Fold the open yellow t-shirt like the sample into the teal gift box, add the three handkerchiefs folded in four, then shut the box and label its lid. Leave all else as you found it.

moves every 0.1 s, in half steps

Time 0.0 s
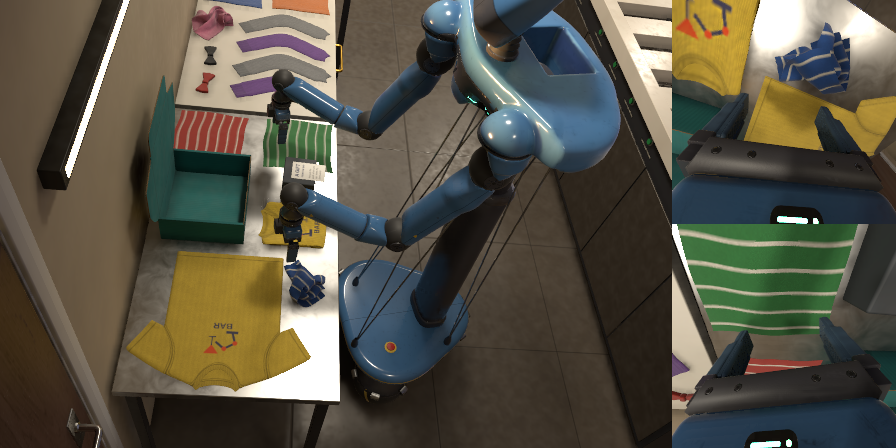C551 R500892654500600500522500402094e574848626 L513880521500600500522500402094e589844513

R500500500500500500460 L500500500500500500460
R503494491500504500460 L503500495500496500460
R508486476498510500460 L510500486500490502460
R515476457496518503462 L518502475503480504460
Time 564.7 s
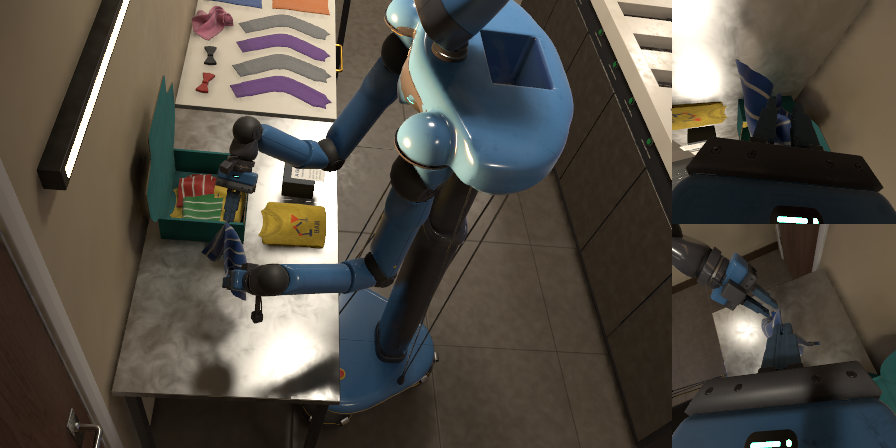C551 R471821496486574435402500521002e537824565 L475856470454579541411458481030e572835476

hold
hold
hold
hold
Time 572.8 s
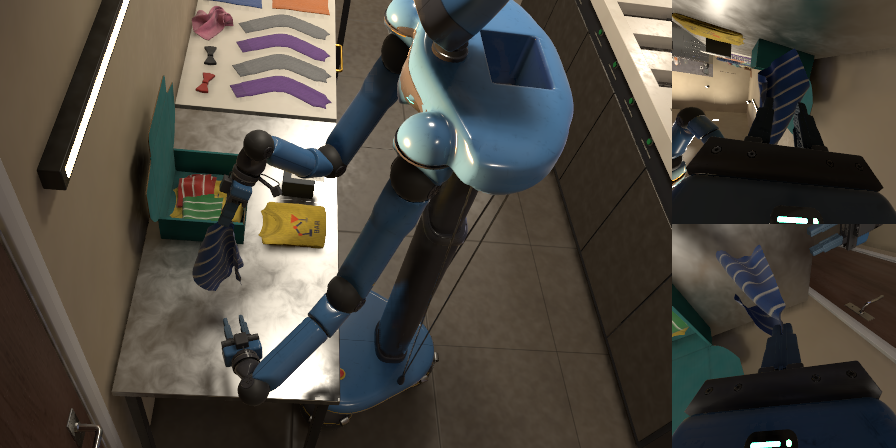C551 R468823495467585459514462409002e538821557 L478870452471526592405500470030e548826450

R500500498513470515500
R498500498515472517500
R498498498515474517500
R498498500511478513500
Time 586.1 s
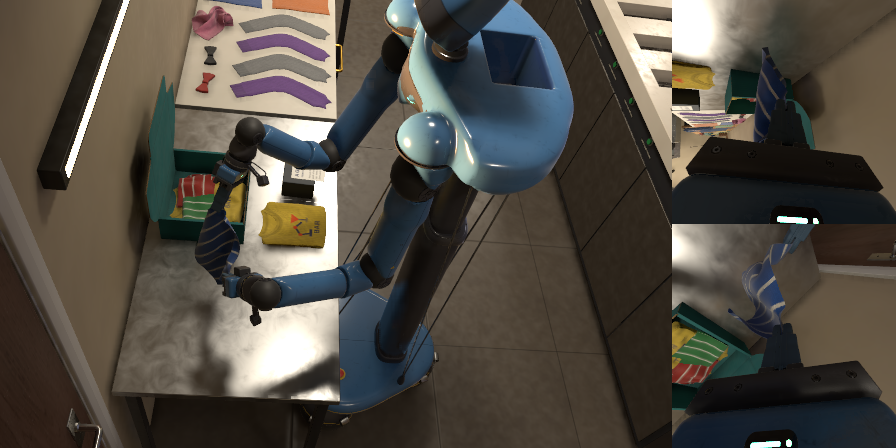C551 R462827510467585458466448422002e538824565 L471858476455568557411473462002e569834475

R491512517489524487500 L479478482478504498500
R491514517489524487500 L479478482478504498500
R490514519487526487500 L479478484478504498500
R491514517487526487500 L477480488478504500500
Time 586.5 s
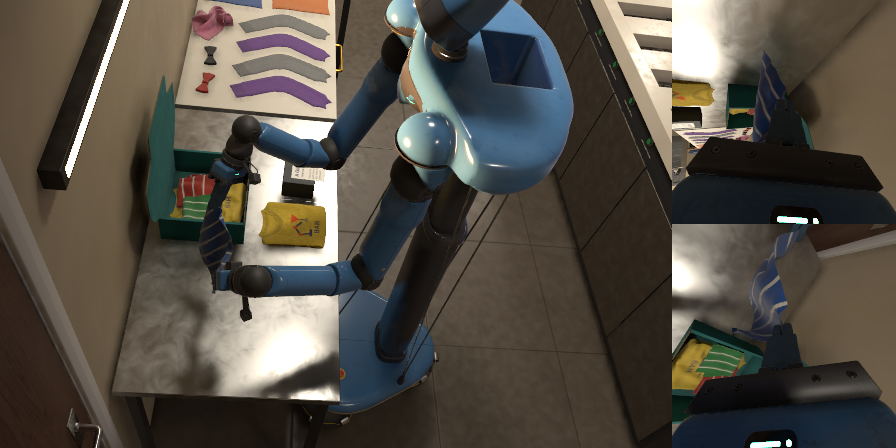C551 R459830514468584457447446435002e538825568 L466853472457577547410468470002e562834472

R491514515489526487500 L477482490476504500500
R489514513489526487500 L479484492476504498500
R489514511489526487500 L480484494478504498500
R489514511489526487500 L480486496478504500500
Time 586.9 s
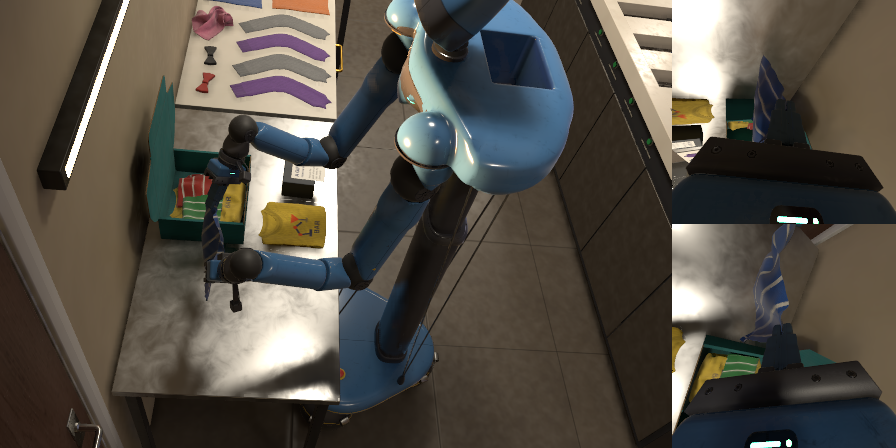C551 R457833516467584456430447452002e539825569 L461850470459585534409465479002e555832471

R489516513487526487500 L478486496478504500500
R489518511487526487500 L478486496478504498500
R487518511489526487500 L478486498478504498500
R487520511489526487500 L478488496476504498500
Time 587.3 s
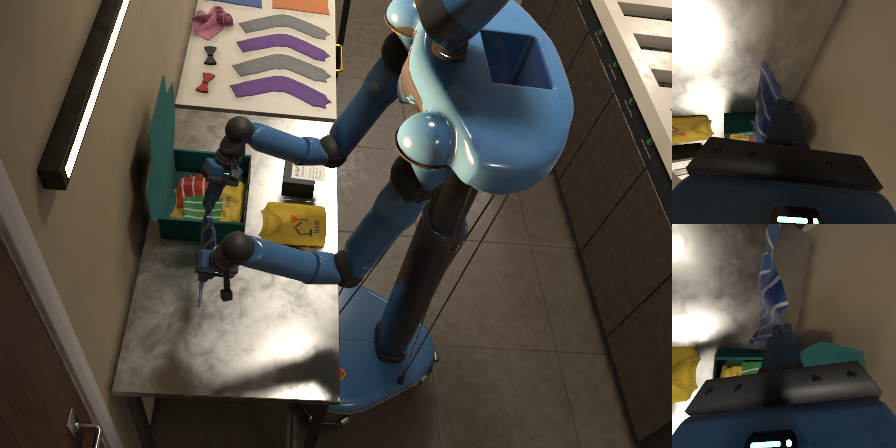C551 R454837519467583455417452472002e539826571 L456847469461590520408463488002e549831472

R487520509487526487500 L478490496476504500500
R487520507487526487500 L478490498478504500500
R487520507489524487500 L480490498480504498500
R489516507491520489500 L482492496482504498500
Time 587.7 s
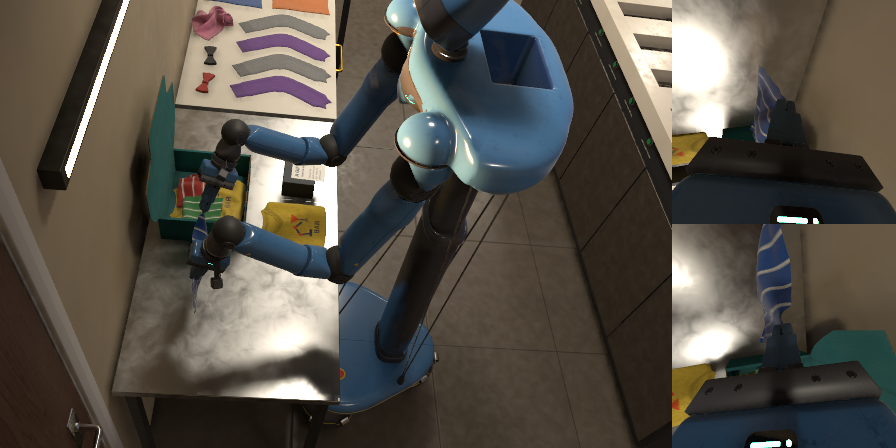C551 R451842521467582454409460493002e539826572 L451845469462592506407462497002e543829474

R492512505495514494500 L488494499486502499500
R496506502496508498500 L494496499
hold
hold
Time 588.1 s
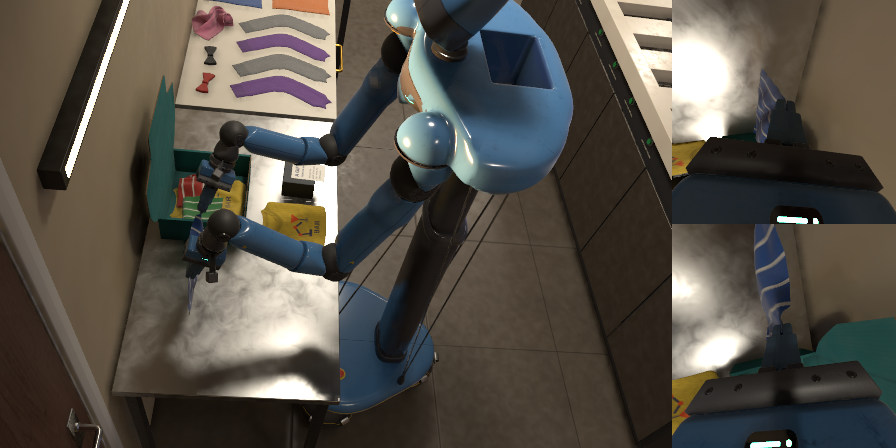C551 R450844521466582453407462501002e540826573 L450844468463593500407463500002e541828474

hold
hold
hold
hold
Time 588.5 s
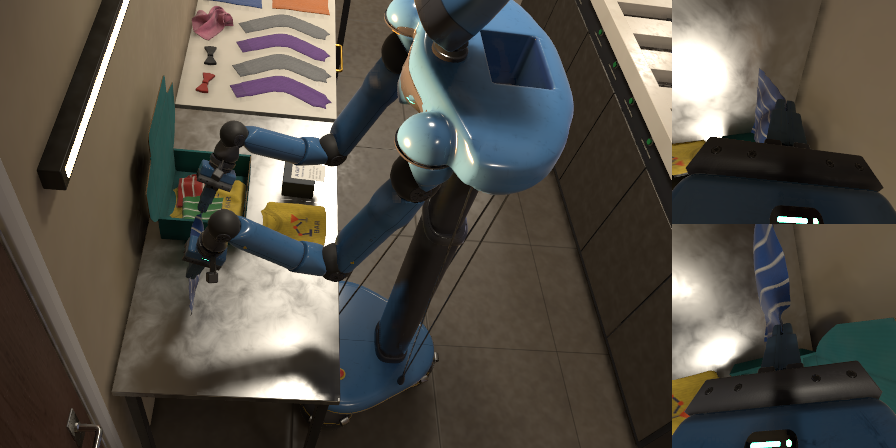C551 R450844521466582453407462501002e540826573 L450844468463593500407463500002e541828474

hold
hold
hold
hold
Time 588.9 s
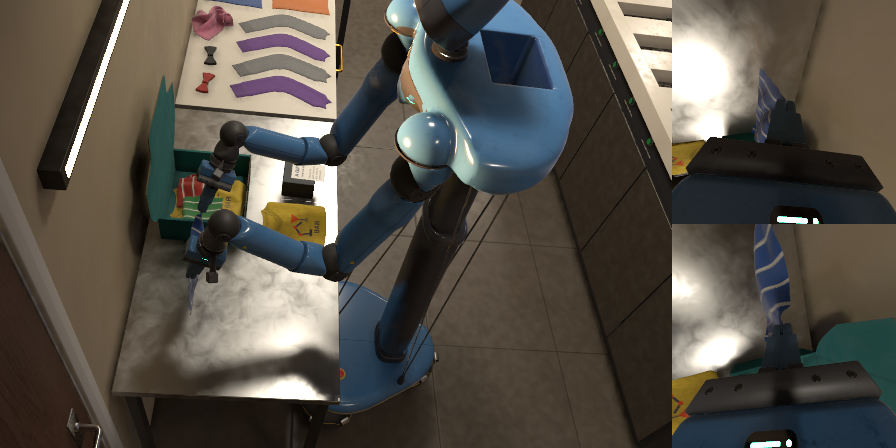C551 R450844521466582453407462501002e540826573 L450844468463593500407463500002e541828474

hold
hold
R484506499 L484506499
R468514497 L468514495
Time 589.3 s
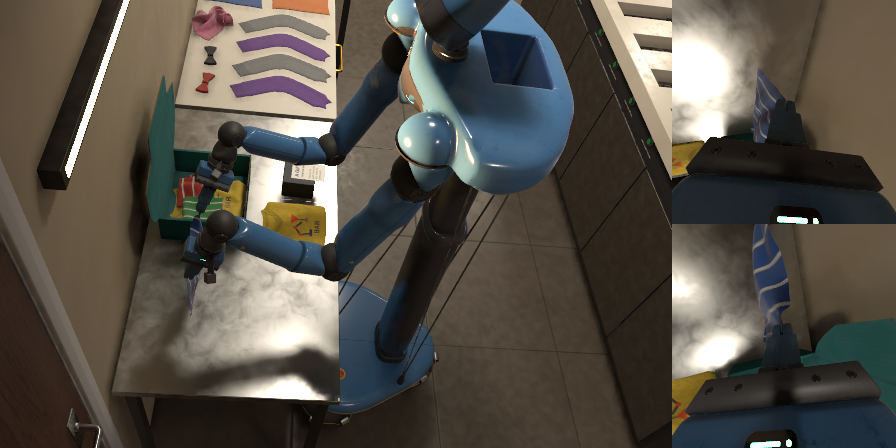C551 R448845521466582453407462501002e539826573 L448845468463593500407463500002e540828474

R460522495496498500500 L460522493
R464528493 L463528491
R483532493496500500500 L483532489
R505532492 L505530488
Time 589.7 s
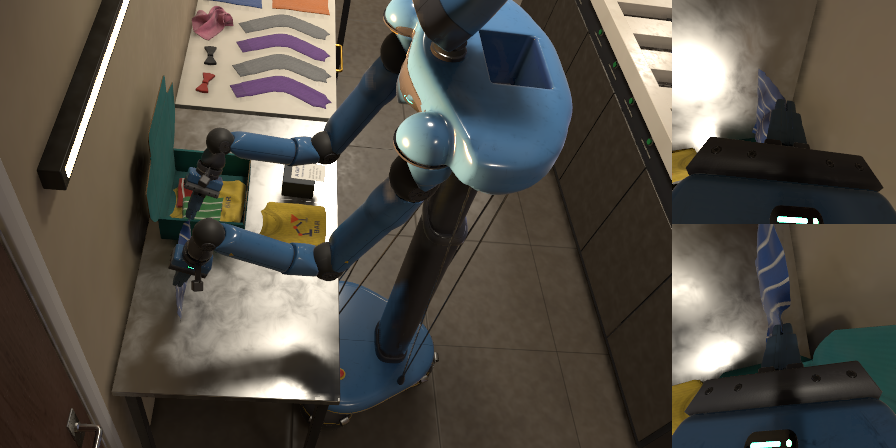C551 R442852519467581451407463501002e535824572 L442852466463593500407463500002e537826474

R529528494 L529530490
R547528496 L545528492
R550526498500500500500 L551524494
R548522498500500498500 L548522498500500498500
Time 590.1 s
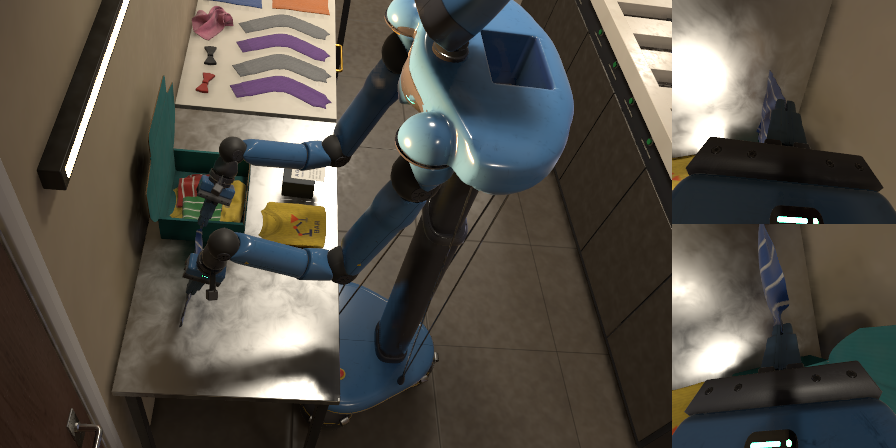C551 R451858519467581451407463501002e543828574 L451858464463593500407463500002e546830474

R546524500500500496500 L546524500
R546526500 L546526500498502496500
R546526500 L546526500
R546528500498500498500 L546526500500500498500
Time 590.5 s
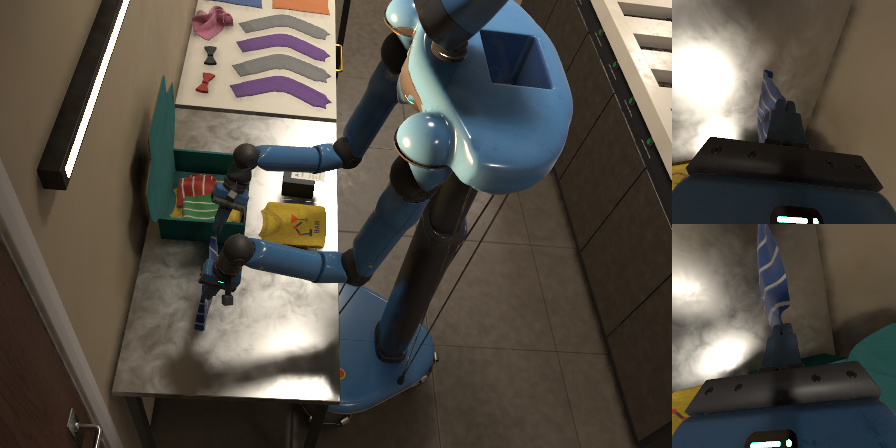C551 R461863519469581451407464501002e552831576 L461864465465594500406465501002e556833475

R544528500 L546528500
R544528500500498498500 L544530500500500498500
R542530500 L542532500
R540532499500500502500 L538532499
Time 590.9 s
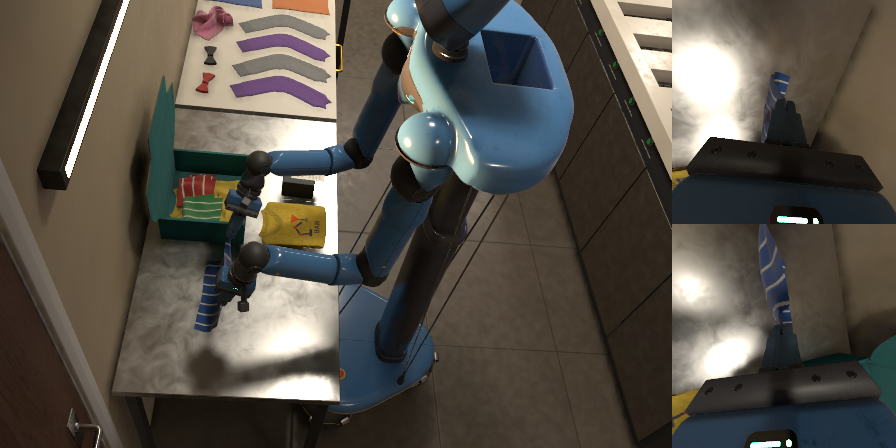C551 R471870519470581451406465500002e560833579 L471870464466594500406466501002e566834476

R538534499 L538532499
R538534499500500504500 L538534499
R538534499499500506500 L538534499
R538534499499500506500 L538534499
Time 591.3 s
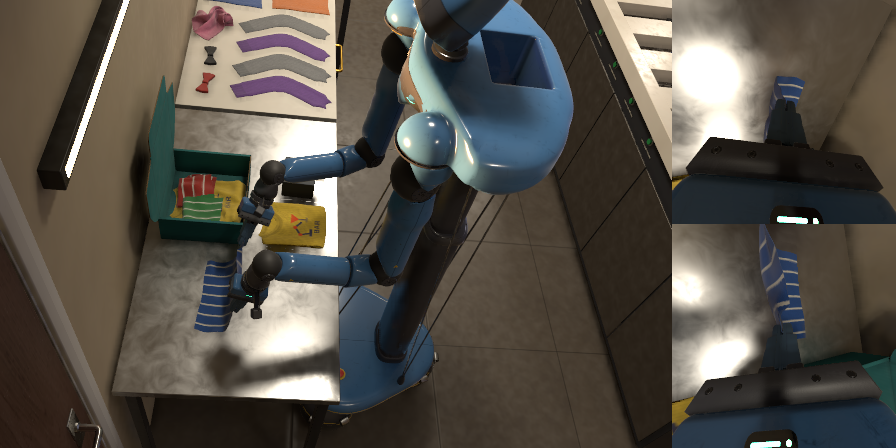C551 R479878518467580450408462501002e569834582 L479878464466594500406466501002e576835478

R536536501500500504500 L536536499
R536536501500500504500 L536536499
R536538499 L536536501
R536538499500500502500 L536538501
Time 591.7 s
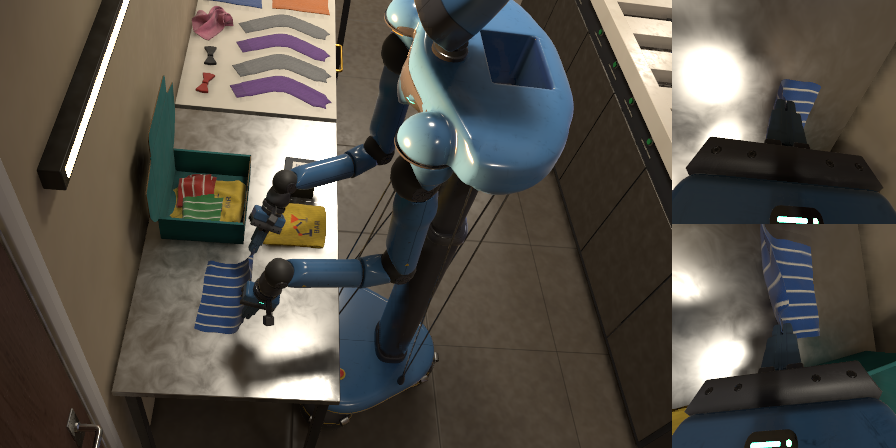C551 R487886518465579450409460501002e577835586 L487886464466594500406466501002e584834479

R536538499 L536538499
R536538501 L536538499
R536538499 L536538499
R536536499 L536536499
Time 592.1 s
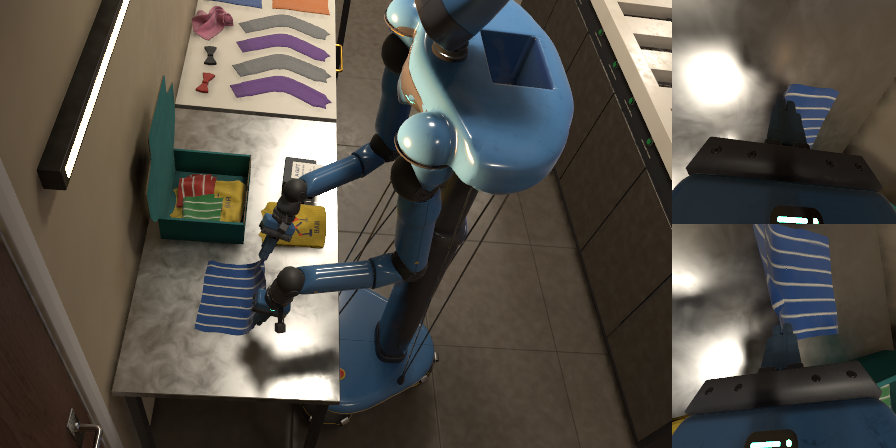C551 R495894518464579450409459501002e582834589 L495895464466594501406466501002e592833481

R536536501 L536536499
R536534501 L536536499
R538532499 L536536499
R538532499 L538536499
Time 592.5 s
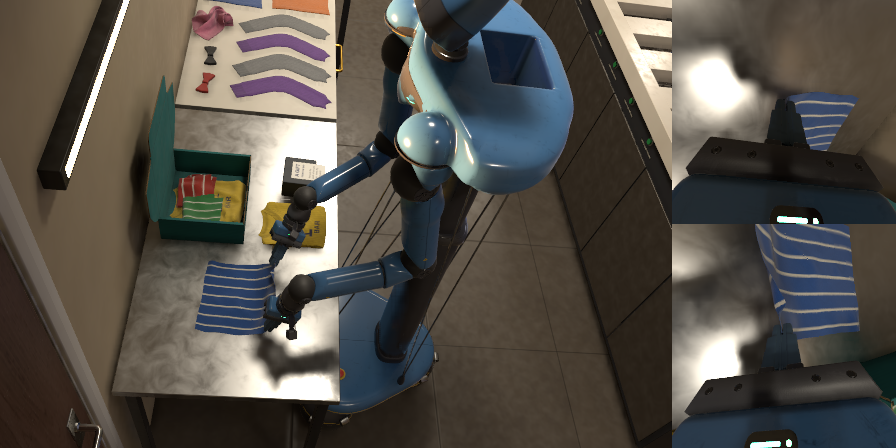C551 R503902518464579450409459500002e586834593 L503903464466594500406466501002e598831483

R538530499 L538536501
R536530501 L538534501
R528526500 L530526499
R522520500 L522518500
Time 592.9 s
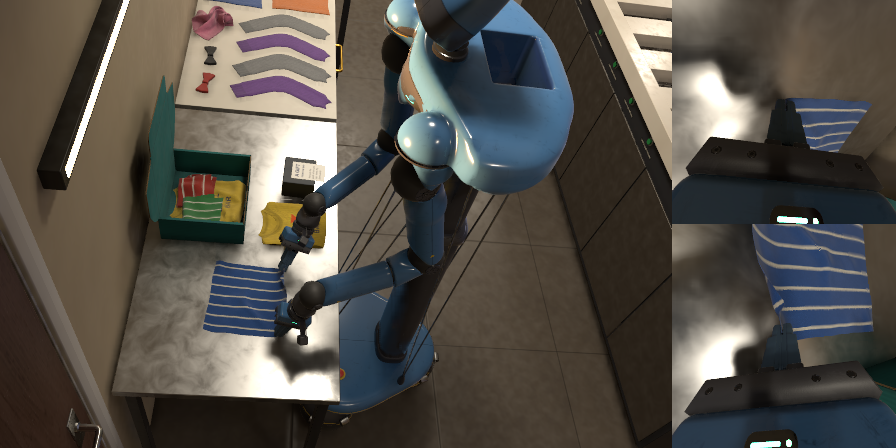C551 R510908518464579450409459500002e588833596 L510909464466594500406466501002e603830486

R512510501 L510510499
hold
L500500500
hold
R500500498500500500522 L500500500500500500522
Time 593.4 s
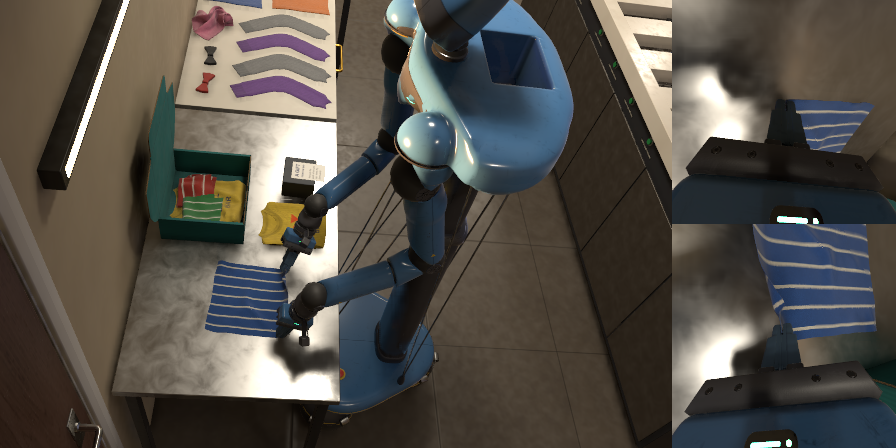C551 R511909518464579450409459501002e588833596 L511910464466594500406466501002e603830486

L500498500
R502498500
R502496500 L502498500
R502496500 L504496500
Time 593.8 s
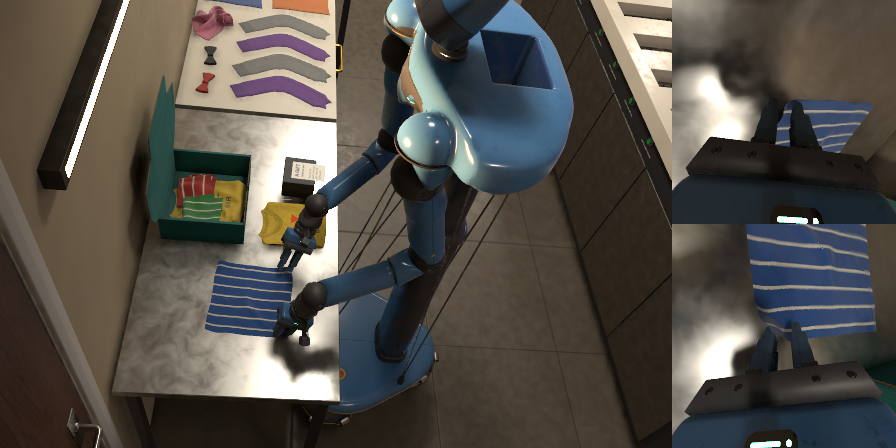C551 R512909518464579450409459500024e588833597 L511910464466594500406466501024e604830486

R502496500
R502496500 L502496500
R502496500 L502496500
hold
